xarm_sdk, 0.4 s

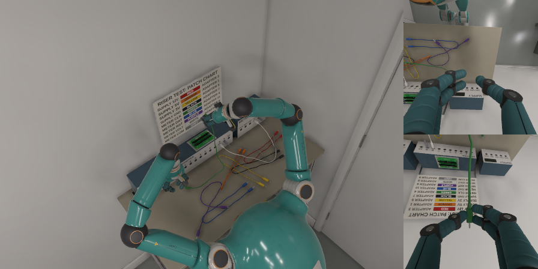R 457 -60 1394, 73 14 -67, -18 98 1, 6, tips 0 -14 144, 12 10 145, -12 8 146. L 368 189 1221, 5 1 -100, -1 100 1, 16, tips 0 18 146, 12 -16 146, -12 -16 146. Base. Camera -308 472 2305, 57 -37 -74, -61 -79 -8
right.set_servo_cartesian([456.7, -59.9, 1393.8, 179.5, 48.1, -169.9])
right.set_gripper_position(39)
right.move_thumb(0.0, -13.8, 143.9)
right.move_index(11.5, 9.7, 145.4)
right.move_middle(-11.5, 8.5, 146.2)
left.set_servo_cartesian([368.2, 189.1, 1221.1, 179.6, 3.0, -179.4])
left.set_gripper_position(110)
left.move_thumb(0.0, 17.6, 145.5)
left.move_index(11.5, -15.9, 146.5)
left.move_middle(-11.5, -15.9, 146.5)
base.move(0.0, 0.0, 0.0)

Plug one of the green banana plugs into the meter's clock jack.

right.set_servo_cartesian([460.7, -47.1, 1511.9, 180.0, 67.9, -169.8])
right.set_gripper_position(0)
right.move_thumb(0.0, 10.6, 130.5)
right.move_index(11.5, -8.0, 136.7)
right.move_middle(-11.5, -12.3, 136.1)
left.set_servo_cartesian([368.4, 189.1, 1221.5, 179.6, 3.1, -179.5])
left.move_thumb(0.0, 17.2, 145.1)
left.move_index(11.5, -16.2, 146.6)
left.move_middle(-11.5, -16.2, 146.6)
